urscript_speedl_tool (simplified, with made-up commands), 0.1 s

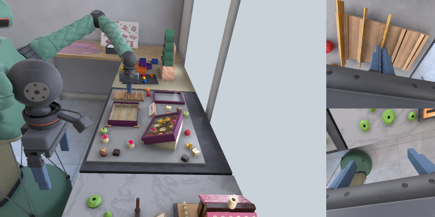R -222 376 346, 0 100 0, 6 0 -100, 110. L -162 558 1130, 0 100 0, -100 0 -6, 2. Base. Camera 1428, 5 50 86, 100 -9 0

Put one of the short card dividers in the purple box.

right: speedl(in_tool([-0.001, -0.004, -0.002, 0.00, 0.00, 0.00]), a=5)
right: rq_move(0)
left: speedl(in_tool([0.066, 0.004, -0.160, -0.03, 0.03, -0.43]), a=5)
left: rq_move(255)
set_base([0.000, 0.000, 0.00])
